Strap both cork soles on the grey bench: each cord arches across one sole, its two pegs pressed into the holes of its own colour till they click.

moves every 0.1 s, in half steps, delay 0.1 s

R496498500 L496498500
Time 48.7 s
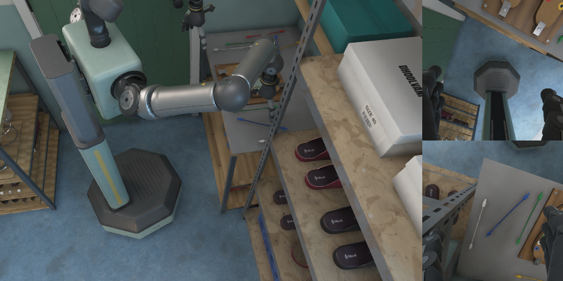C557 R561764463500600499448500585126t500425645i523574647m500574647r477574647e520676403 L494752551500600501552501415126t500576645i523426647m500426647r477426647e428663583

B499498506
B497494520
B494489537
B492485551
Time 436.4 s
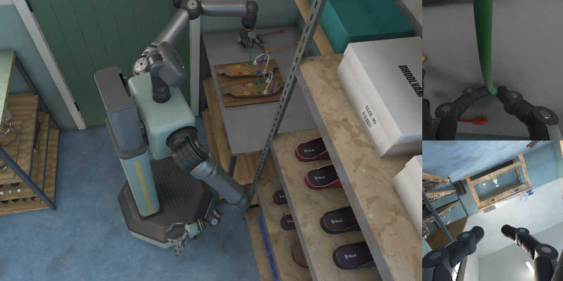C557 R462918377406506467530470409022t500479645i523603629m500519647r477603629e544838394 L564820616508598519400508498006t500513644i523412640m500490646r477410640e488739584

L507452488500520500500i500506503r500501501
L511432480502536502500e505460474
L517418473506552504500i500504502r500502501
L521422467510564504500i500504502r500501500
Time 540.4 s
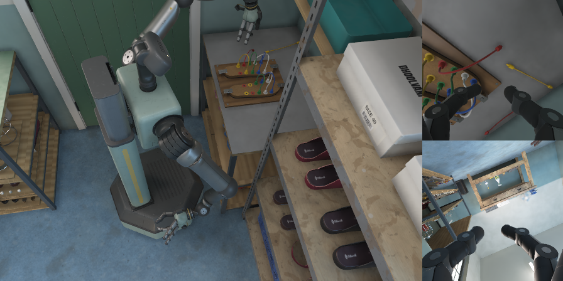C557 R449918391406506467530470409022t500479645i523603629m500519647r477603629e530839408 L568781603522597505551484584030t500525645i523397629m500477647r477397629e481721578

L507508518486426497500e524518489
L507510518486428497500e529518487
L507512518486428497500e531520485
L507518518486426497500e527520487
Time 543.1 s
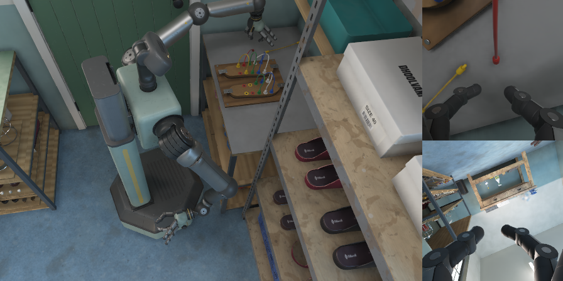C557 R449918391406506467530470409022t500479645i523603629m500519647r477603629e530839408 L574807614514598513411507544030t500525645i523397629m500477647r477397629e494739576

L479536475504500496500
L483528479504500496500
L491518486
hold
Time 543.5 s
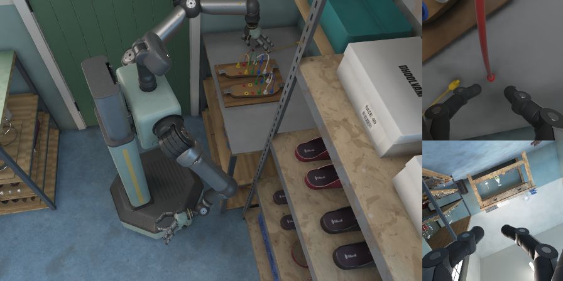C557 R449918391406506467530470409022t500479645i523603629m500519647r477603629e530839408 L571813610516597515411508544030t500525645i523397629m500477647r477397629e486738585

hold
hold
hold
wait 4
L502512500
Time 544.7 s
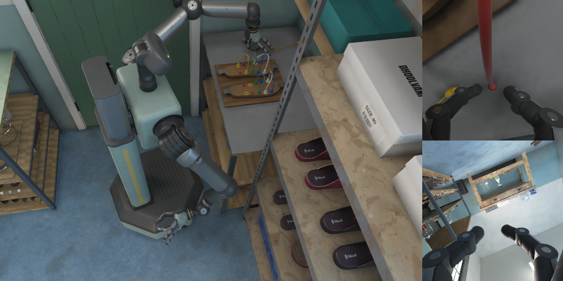C557 R449918391406506467530470409022t500479645i523603629m500519647r477603629e530839408 L573819610516597516410507544027t500523645i523397629m500479647r477397629e488741585

L500510502t500491497i500503503m500514495r500504503
Lt500499499i500500499m500503499r500501500
Lt500494498i500503502m500509497r500502502
Lt500501501i500499499m500496502r500497498
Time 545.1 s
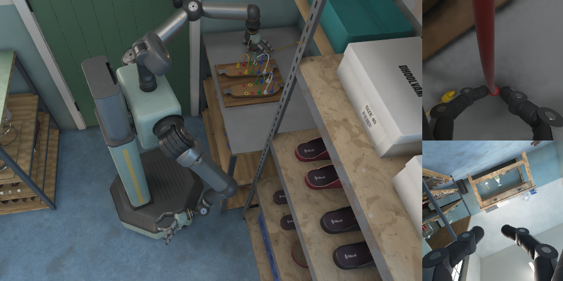C557 R449918391406506467530470409022t500479645i523603629m500519647r477603629e530839408 L573821611516597516410507544015t500519644i523400632m500487645r477399630e489742585

Lt500498501m500500502
Lm500500503
Lt500497501m500502501
Lt500497501m500504500
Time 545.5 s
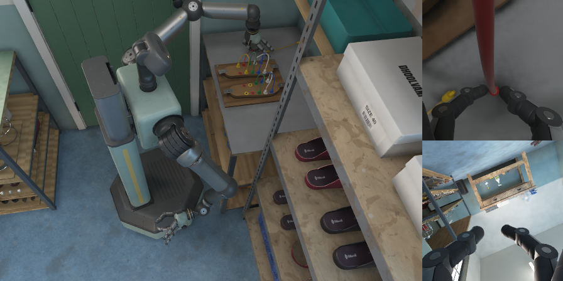C557 R449918391406506467530470409022t500479645i523603629m500519647r477603629e530839408 L573821611516597516410507544013t500517644i523399631m500487647r477397629e489742585

Lt500496501m500505500
Lt500498500m500505500
Lt500491496i500500499m500514493r500502501
Lt500481490i500503502m500529483r500505504
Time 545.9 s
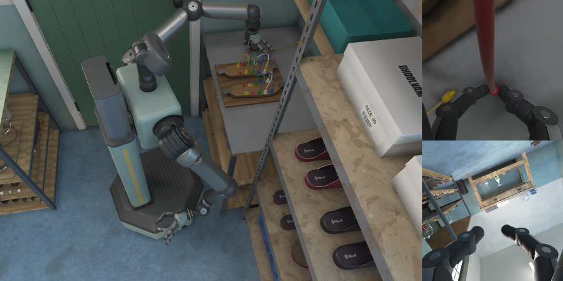C557 R449918391406506467530470409022t500479645i523603629m500519647r477603629e530839408 L573821611516597516410507544009t500516645i523399631m500489647r477398629e489742585

Lt500473485i500506505m500538473r500506505
Li500506505r500506505
Lt500474486i500505503r500506505
Li500504503r500506505
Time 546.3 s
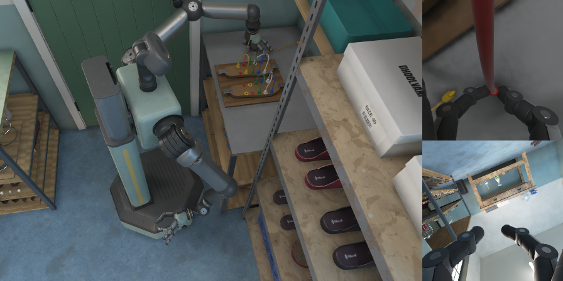C557 R449918391406506467530470409022t500479645i523603629m500519647r477603629e530839408 L573821611516597516410507544006t500514644i523408638m500490646r477404635e489742585

Lm500538474r500507505
Li500505503r500507504
L498496498i500502501r500504503
L506476492498502498500r500505503
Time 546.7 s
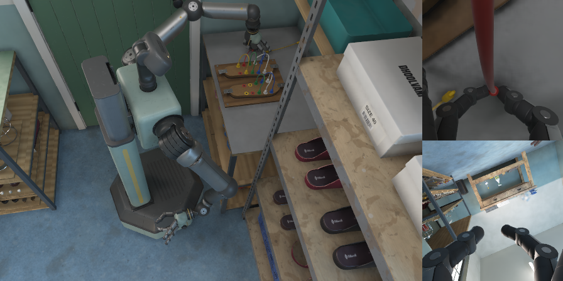C557 R449918391406506467530470409022t500479645i523603629m500519647r477603629e530839408 L573821611516597516410507544006t500514644i523413641m500490646r477412640e489742585

L517452485498506498500i500502501r500506503
L525428469502518498500i500504502r500502501
L532412455506532498500r500502501
L528410445510548500500i500504502r500503501
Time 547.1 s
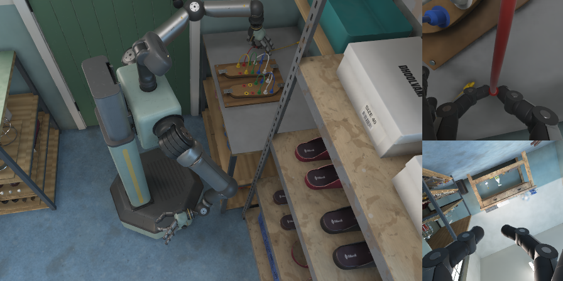C557 R449918391406506467530470409022t500479645i523603629m500519647r477603629e530839408 L579807605519597515417508555006t500514644i523415642m500490646r477415642e492736578

L523418441514558503500i500504502r500503501e510454444
L514432443518564503500e498452456
L508442442518568503500i500504502r500504502e487454469
L500454444518570503500
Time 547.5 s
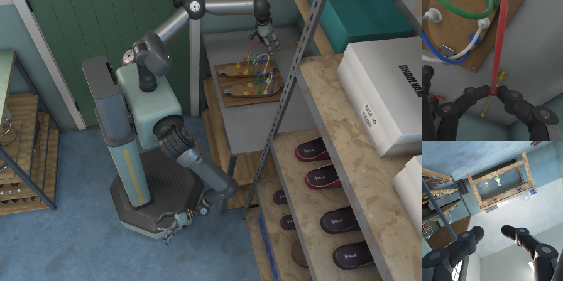C557 R449918391406506467530470409022t500479645i523603629m500519647r477603629e530839408 L583791592524596516451497587006t500514644i523419644m500490646r477419644e491726569

L494460448520572503500
L486468451518572501500
L480474453518570499500e461474520
L476480455518570499500e459478524
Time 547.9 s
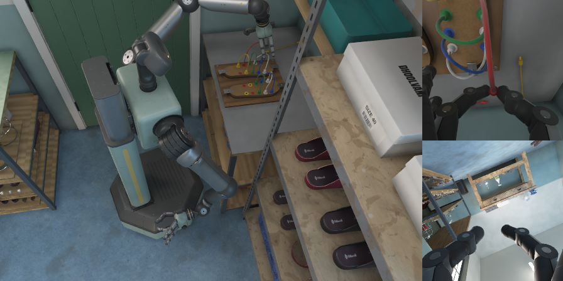C557 R449918391406506467530470409022t500479645i523603629m500519647r477603629e530839408 L581784581531594515503483598006t500514644i523421645m500490646r477422645e483717570

L472484457520572499500e461486530
L468488461522572499500e459488532
L466494462522570499500e457484528
L463498464522570499500
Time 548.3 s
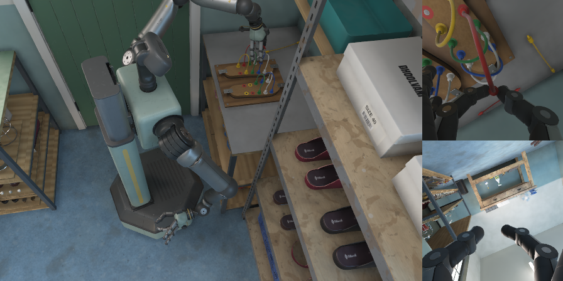C557 R449918391406506467530470409022t500479645i523603629m500519647r477603629e530839408 L575782572539591512552468579006t500514644i523421645m500490646r477422645e473713577

L463502466524570499500
L461506468528570499500
L461510470530568499500
L459512474532566499500e471500519
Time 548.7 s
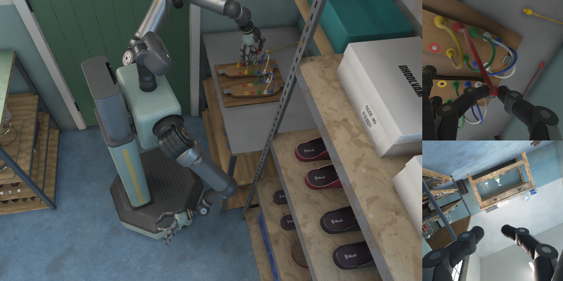C557 R449918391406506467530470409022t500479645i523603629m500519647r477603629e530839408 L567784564544589509583456534006t500514644i523421645m500490646r477422645e464710581

L461514476534566501500
L461518478536566504500
L463520480538564504500e485502511
L463524482540562506500e494504510
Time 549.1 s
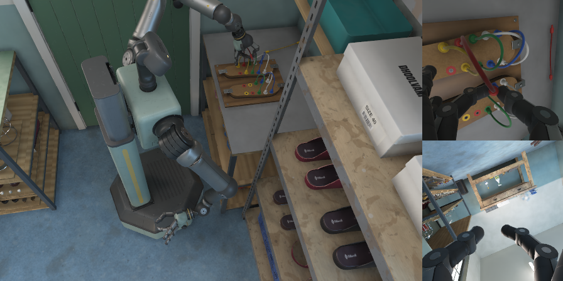C557 R449918391406506467530470409022t500479645i523603629m500519647r477603629e530839408 L560787560547588510588455486006t500514644i523421645m500490646r477422645e459710583

L465526486544560508500
L466528491546558508500
L468532493548556510500e511492484
L472536495547552514500e525500483
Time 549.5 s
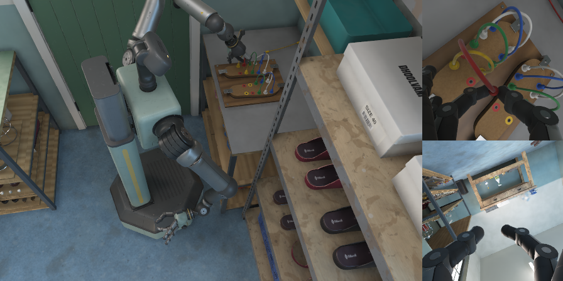C557 R449918391406506467530470409022t500479645i523603629m500519647r477603629e530839408 L552794558548586519569477431006t500514644i523421645m500490646r477422645e458708582

L478540499547548516500
L486542503541540514500
L490540508534530509500
L496538510522518505500
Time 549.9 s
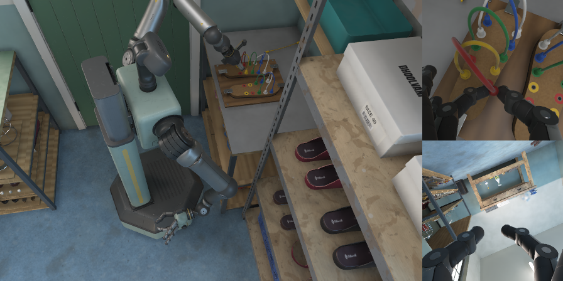C557 R449918391406506467530470409022t500479645i523603629m500519647r477603629e530839408 L549803558547583531545508411006t500514644i523421645m500490646r477422645e465708576

L502530510512510503500e526518503
L502514506e516516509
L498504502
hold
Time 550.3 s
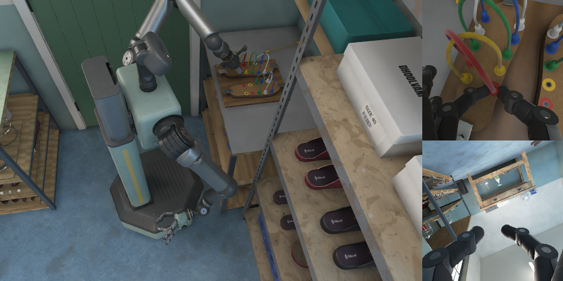C557 R449918391406506467530470409022t500479645i523603629m500519647r477603629e530839408 L550807560547582533541513410006t500514644i523421645m500490646r477422645e468710577

hold
Lt500471483i500501500m500542469
L502502502t500468480m500545464
L504506504t500467479i500501500m500546462
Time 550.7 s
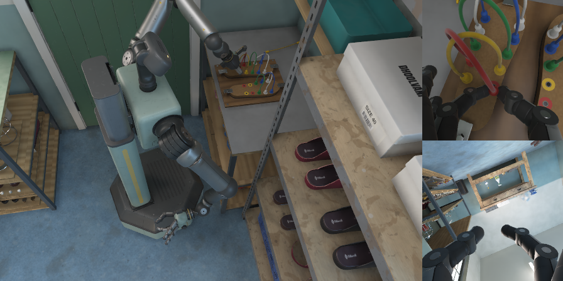C557 R449918391406506467530470409022t500479645i523603629m500519647r477603629e530839408 L550808560547582533541513410006t500514644i523422645m500490646r477422645e468710577

L504508506
L504508506t500468480
L504508504
L500508502
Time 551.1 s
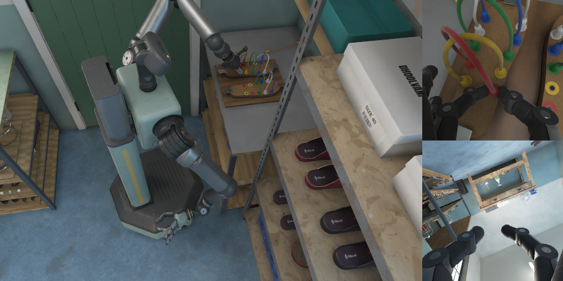C557 R449918391406506467530470409022t500479645i523603629m500519647r477603629e530839408 L551810561547582533541513410005t500513644i523422645m500490646r477422645e470712578

L498508500
L498508500
L498508500e509516512
L498508500e509522518
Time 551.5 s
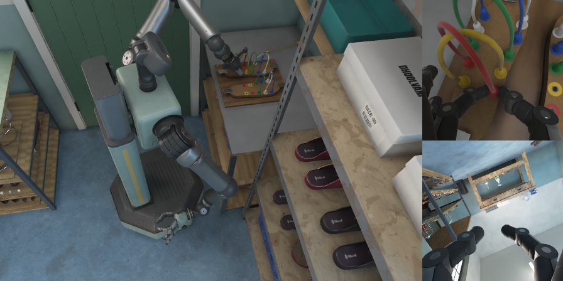C557 R449918391406506467530470409022t500479645i523603629m500519647r477603629e530839408 L551812561547582533541513410005t500513644i523422645m500490646r477422645e471713579

L498510502e509520514
L498510500e508514508
L498510500
L498510500
